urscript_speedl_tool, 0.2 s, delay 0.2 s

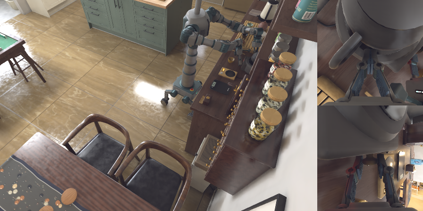R 791 1313 1470, 5 55 -83, -27 -80 -54, 28. L 927 1245 1514, 10 90 -43, -98 0 -22, 0. Base. Camera 2268, -1 81 59, 100 1 0

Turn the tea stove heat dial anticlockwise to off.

speedl(in_tool([0.001, -0.001, -0.001, 0.00, 0.00, 0.00]), a=5) # right
rq_move(132) # right
speedl(in_tool([-0.001, -0.002, 0.000, 0.00, 0.00, 0.00]), a=5) # left
rq_move(254) # left
set_base([0.000, 0.000, 0.00])
